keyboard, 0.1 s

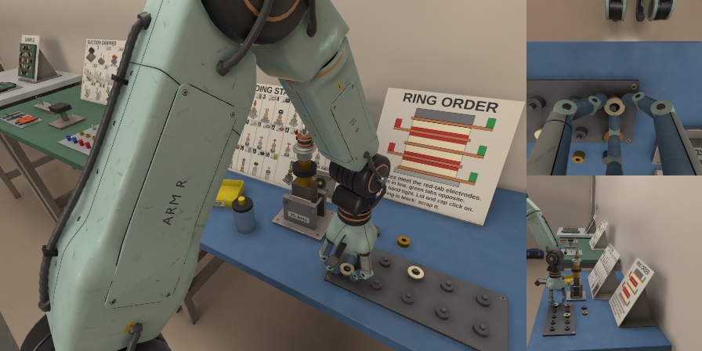R 135 534 406, 0 100 -1, -45 1 90, 26, tips 0 -20 147, 18 11 146, -18 11 146. Base. Camera 559, -5 57 82, 100 8 0

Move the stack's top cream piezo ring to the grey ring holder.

> x15 thumb 0 -2 1 index 2 2 1 middle -2 2 1
